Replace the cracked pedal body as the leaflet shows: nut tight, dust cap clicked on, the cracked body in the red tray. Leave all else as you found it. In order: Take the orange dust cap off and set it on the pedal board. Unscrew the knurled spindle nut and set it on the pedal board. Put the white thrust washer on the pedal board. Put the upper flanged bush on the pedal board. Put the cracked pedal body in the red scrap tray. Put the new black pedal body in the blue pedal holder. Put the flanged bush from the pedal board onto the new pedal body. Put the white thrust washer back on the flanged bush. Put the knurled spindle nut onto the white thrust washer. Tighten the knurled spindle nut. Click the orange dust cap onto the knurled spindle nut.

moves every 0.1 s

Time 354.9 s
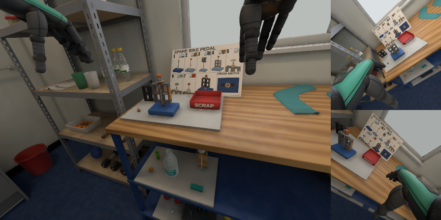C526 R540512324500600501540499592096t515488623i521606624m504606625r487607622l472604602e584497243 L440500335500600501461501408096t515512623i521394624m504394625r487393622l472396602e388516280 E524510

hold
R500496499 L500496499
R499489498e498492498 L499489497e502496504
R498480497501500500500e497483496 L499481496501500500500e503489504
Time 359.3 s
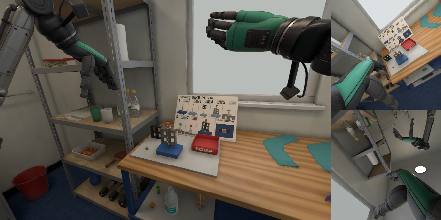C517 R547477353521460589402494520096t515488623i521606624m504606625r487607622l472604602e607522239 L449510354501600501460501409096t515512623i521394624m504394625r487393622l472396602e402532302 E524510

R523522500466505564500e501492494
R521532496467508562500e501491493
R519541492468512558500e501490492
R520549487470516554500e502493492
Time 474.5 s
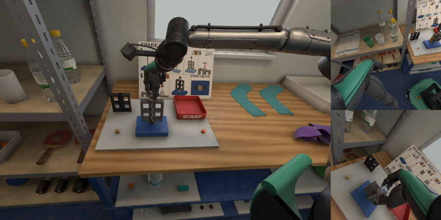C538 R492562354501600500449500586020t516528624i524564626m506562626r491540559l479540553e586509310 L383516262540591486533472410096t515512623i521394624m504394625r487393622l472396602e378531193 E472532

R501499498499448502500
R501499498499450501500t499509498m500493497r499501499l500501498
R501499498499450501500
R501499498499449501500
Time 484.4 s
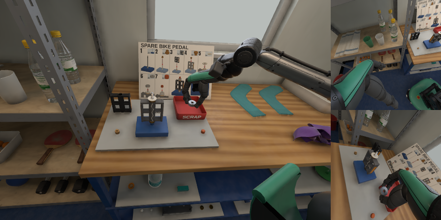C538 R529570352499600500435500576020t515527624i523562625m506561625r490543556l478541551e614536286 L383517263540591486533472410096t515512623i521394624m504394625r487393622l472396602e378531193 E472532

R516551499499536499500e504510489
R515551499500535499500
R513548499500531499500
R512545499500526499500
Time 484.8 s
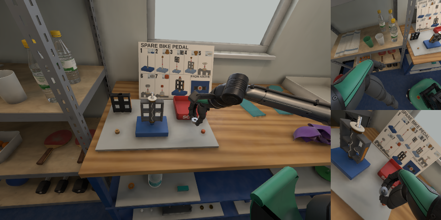C538 R536590351499600499477500597020t515527624i523562625m506561625r490543556l478541551e615539283 L383517262540591486533472410096t515512623i521394624m504394625r487393622l472396602e378531193 E472532

R508536499500516499500
R504525499t500512497
R501517500
R500512500t500508498i499494498m500498499
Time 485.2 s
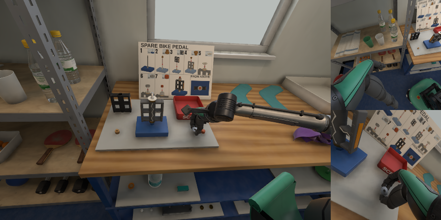C538 R538602351500600500491500600020t514527624i523562625m506561625r490543556l478541551e614538285 L383517262539591486533472410096t515512623i521394624m504394625r487393622l472396602e378531193 E472532

hold
R500502499t501509498
Rt501510498
Rt501512497i499493498m500496499
R500500500500500500500t502513497
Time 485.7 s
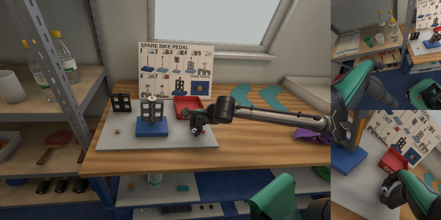C538 R537603351500600500491500600020t514526624i523562625m506561625r490543556l478541551e614538286 L383517263540591486533472410096t515512623i521394624m504394625r487393622l472396602e378531193 E472532

hold
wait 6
Rt502512497
R500501500500501500500t501506499i500497499m500498499
Rt500499500i500501500m500501500
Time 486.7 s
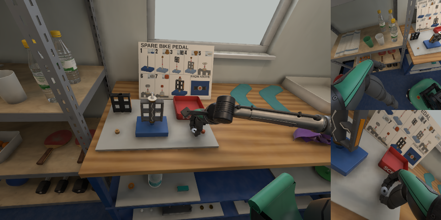C538 R538603351500600500491500600020t514526624i523562625m506561625r490543556l478541551e614538286 L383517262540591486533472410096t515512623i521394624m504394625r487393622l472396602e378531193 E472532

hold
R501500500499499500500t500498500i500502500m500502500
R501492500t500498500i500503500m500503500
R500482500t500497500i500504500m500504500
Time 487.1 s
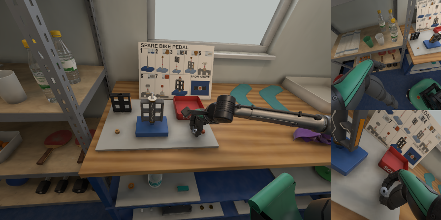C538 R538603351500600499491501600024t514524624i524564625m506563625r490543556l478541551e614538285 L383517262540591486533472410096t515512623i521394624m504394625r487393622l472396602e378531193 E472532

R500471500t501492500i500510500m500511500r500499502l500499503
R500465500t501491500i500511500m500513500r500498506
R500467499t501495500i500509500r500499504l501498504
R500475500r500497504l501499504
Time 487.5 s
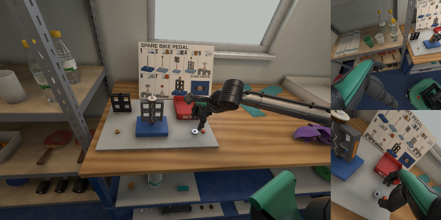C538 R538589351500600500491500600045t515516624i524576625m506576625r490542560l478540555e615538284 L383517262540591486533472410096t515512623i521394624m504394625r487393622l472396602e378531193 E472532

R500487500r500498504l501499504
Rl500500504
Rr500500502l500500502
Rr500500502l500500501
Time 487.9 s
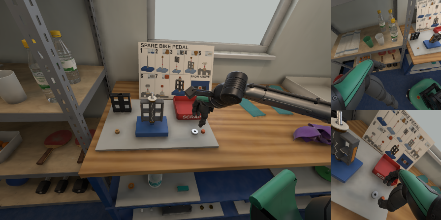C538 R538586351500600499491501600047t515516624i524578625m506578625r490539565l479539559e615538284 L383517262540591486533472410096t515512623i521394624m504394625r487393622l472396602e378531193 E472532

hold
Rt500497501i499504501m500496498
Rt500489502i497513502m499480488r500501500
Rt500479500i495522500m499472472
Rt500477498i494522497m500474459
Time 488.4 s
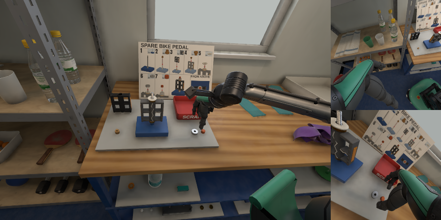C538 R538586351500600499491501600055t515504626i521592627m505557610r490540566l479539559e615538284 L383517262540591486533472410096t515512623i521394624m504394625r487393622l472396602e378531193 E472532

Rt500484497i494513497m501486468
hold
Rm501498493
Ri500501500m500500495
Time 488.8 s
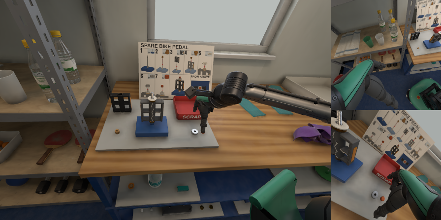C538 R538586351500600499491501600070t515488623i515604624m506543578r490540566l479539559e615538284 L383517262540591486533472410096t515512623i521394624m504394625r487393622l472396602e378531193 E472532

hold
hold
R500493500t500508502i500498501
R499486500t500513502i500492502
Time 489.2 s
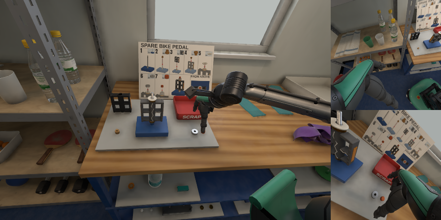C538 R538585351500600499491501600069t515490623i515605624m506543574r490540566l479539559e615538284 L383517262540591486533472410096t515512623i521394624m504394625r487393622l472396602e378531193 E472532

R496477500t500514500i500489502
R492471500t500511495i500489500
R487466501t500509490
R481464502t501511484i500497497
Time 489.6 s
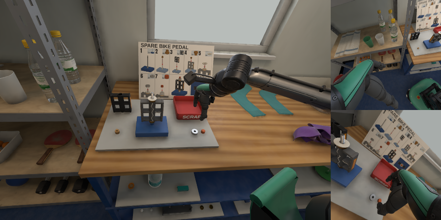C538 R535574351500600500491500600044t515507620i515590626m506543574r490540566l479539559e613535287 L383517262539591486533472410096t515512623i521394624m504394625r487393622l472396602e378531193 E472532

R477465502t501510487i500494490
R473468502t500505492i501489482
R469474502t500503497i501490485
R464480502t500502499i500500499e474477527
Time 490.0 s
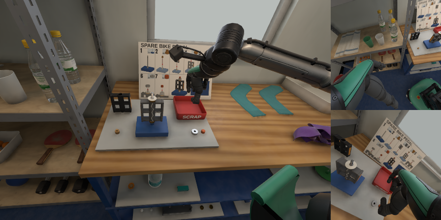C538 R524561352500600499491501600028t516517607i516578609m506543574r490540566l479539559e606528298 L383517262539591486533472410096t515512623i521394624m504394625r487393622l472396602e378531193 E472532

R461488502t500506499i499499502m500500498r500500499l500500499e471475526
R459494502501500500500t500501500i500500499m500501500r500500501l501500500
R459500502t500501500i500497497m500501500r499500500
R460502503t501503500i501496498m500500497r500500498l500501498
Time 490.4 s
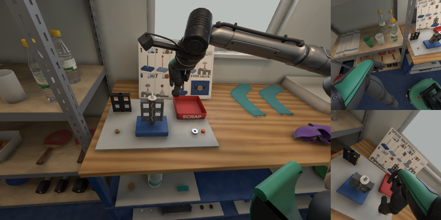C538 R507558353500600500491500600026t516520606i516577610m506544574r490540566l479539559e593519308 L383516262539591486533472410096t515512623i521394624m504394625r487393622l472396602e378531193 E472532

R465503502t501506499i501494498r500500497l500500497
R471502501i501495498m500500497r500500497l501500497
R479501501t500495501i500501499m500500503r500500502l500500502
R486501501500500500500r500500502l500500502
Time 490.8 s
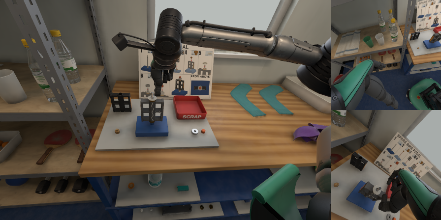C538 R495559353500600500491500600019t517524606i517572608m506544571r490540563l479539557e582515315 L383516262539591486533472410096t515512623i521394624m504394625r487393622l472396602e378531193 E472532

R493500501r500500502
R497500500500501500500i500501500r500500501l500500501
Rr500500501
R500500500500499500500
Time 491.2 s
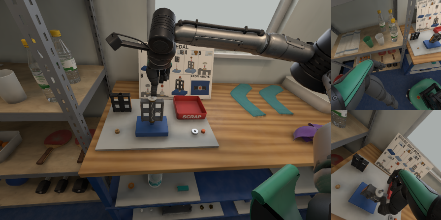C538 R493559354500600500492500600026t517518607i516575608m506544574r490540566l478539559e580515316 L383516262539591486533472410096t515512623i521394624m504394625r487393622l472396602e378531193 E472532

hold
hold
R501507500
R501515501
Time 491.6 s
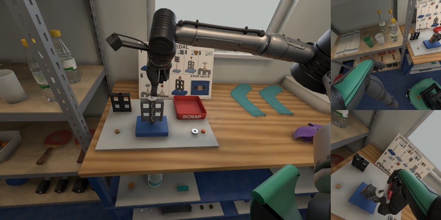C538 R493560354500600500491500600026t517518607i516575608m506544574r490540566l478539559e580515316 L383516262540591486533472410096t515512623i521394624m504394625r487393622l472396602e378531193 E472532

R501520501
R500519501e502502500
R500515500e501501500
R500509500
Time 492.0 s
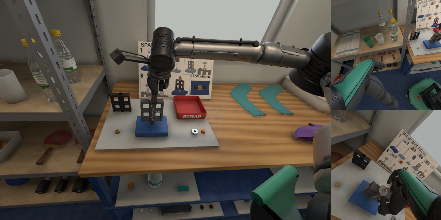C538 R493567354500600500491500600026t517518607i516575608m506544574r490540566l478539559e580517316 L383516262540591486533472410096t515512623i521394624m504394625r487393622l472396602e378531193 E472532

hold
hold
hold
Rt500505499i500495500
hold
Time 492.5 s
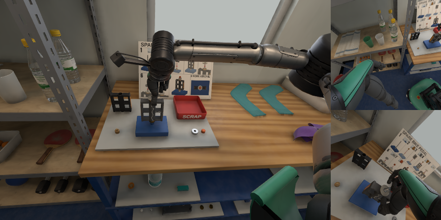C538 R493568354500600500491500600024t517519607i516574608m506544574r490540566l478539559e580517316 L383516262540591486533472410096t515512623i521394624m504394625r487393622l472396602e378531193 E472532

Rt500504500i501495500
Ri501495500
Ri500495500
Rt500503500i500495500
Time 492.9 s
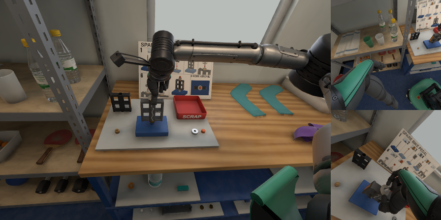C538 R493568354500600500491500600017t517523607i517567608m506544574r490540566l478539559e580517316 L383516262540591486533472410096t515512623i521394624m504394625r487393622l472396602e378531194 E472532

Rt501504500i501495500
Rt500501499i500499499
Rt500503498i500497498m500500498r500500498l501500498
Rm500500497r500500497
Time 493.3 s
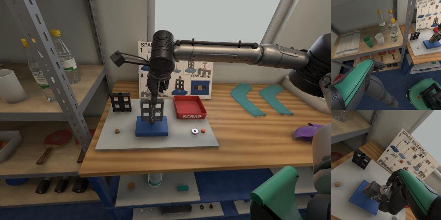C538 R493568354500600500491500600015t517524606i517566607m506544573r490540565l479539559e580517316 L383516262540591486533472410096t515512623i521394624m504394625r487393622l472396602e378531194 E472532

Rt501504499i501495499m500500497r500500497l501500497
Rm500500497r500500497
Rm500500497r500500497l500500498
Rt500503498m500500497r500500497l500500498
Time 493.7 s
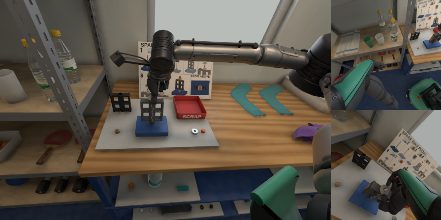C538 R493568354500600500491500600015t517525607i518566608m506544569r490540561l479539556e580517316 L383516262539591486533472410096t515512623i521394624m504394625r487393622l472396602e378531194 E472532

hold
Rm500500497r500501498l500501498
R500495500
R500489500
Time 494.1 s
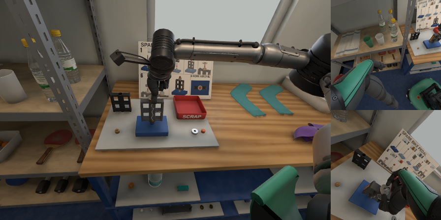C538 R493567354500600500491500600014t517525607i518566609m506544565r490541559l479540553e580517316 L383516262540591486533472410096t515512623i521394624m504394625r487393622l472396602e378531193 E472532

R500484501m500501499r500501499l500501499
R500483500501500500500
R502482499
R506485499
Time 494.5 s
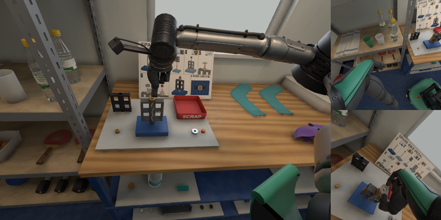C538 R493560354500600501491499600015t517526607i517566609m506545565r490541558l478541552e581515315 L383516262540591486533472410096t515512623i521394624m504394625r487393622l472396602e378531194 E472532

R516490498
R528495497
R541499495
R549505494
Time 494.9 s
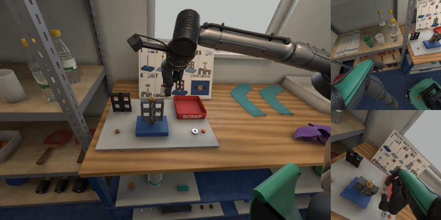C538 R506558353500600501491499600015t517526607i517566609m506545565r490541558l478541552e590518310 L383516262540591486533472410096t515512623i521394624m504394625r487393622l472396602e378531193 E472532

R549518494
R542532495
R530545496499500500500
R520552497
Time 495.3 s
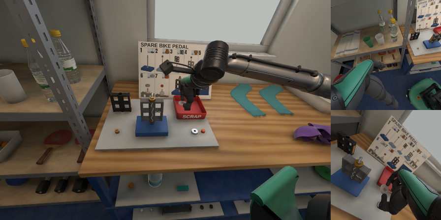C538 R522573351500600500491500600015t517526607i517566609m506545565r490541558l478541552e605529299 L383516262540591486533472410096t515512623i521394624m504394625r487393622l472396602e378531194 E472532

R514555498
R513555499
R511553499
R510549498
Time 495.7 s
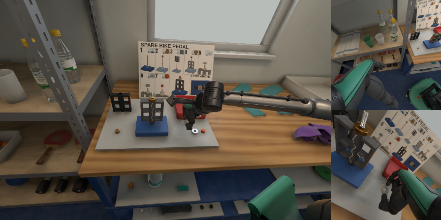C538 R527595350500600500491500600015t517526607i518566609m506545565r490541558l478541552e609534294 L383516262540591486533472410096t515512623i521394624m504394625r487393622l472396602e378531193 E472532

R506538499
R503527500
R501517500
R500512499
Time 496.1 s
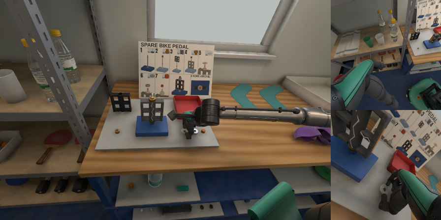C538 R528606350500600500491500600015t517526607i518566609m506545565r490541558l478541552e608536295 L383516262540591486533472410096t515512623i521394624m504394625r487393622l472396602e378531193 E472532

R500506500
R500502500
hold
hold
R500501500500501500500t499501500i500497499
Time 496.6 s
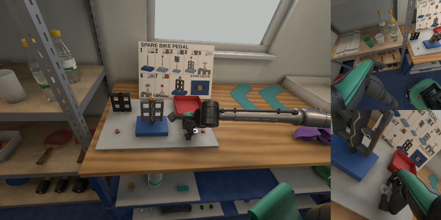C538 R528607350500600500491500600015t517525607i518566608m506545565r490541558l478541552e608536295 L383516262540591486533472410096t515512623i521394624m504394625r487393622l472396602e378531194 E472532

R500501500500502500500t500501500i500500501
R500500500t500499500i500501500
R501498500499499500500t500498499i500502500
R500491500t500497500i500503500
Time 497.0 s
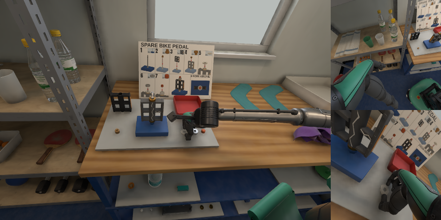C538 R528607350500600501492499600015t517525607i518566608m506545565r490541558l478541552e608536295 L383516262540591486533472410096t515512623i521394624m504394625r487393622l472396602e378531194 E472532

R500482500t499496500i499505500m500500501r500500501l500500501
R500471500t499495500i499507500m500499505r500500503l500500503
R500465499t499497499m500499507r500500504l501498505
R500467500i500502499m500500506r500500504
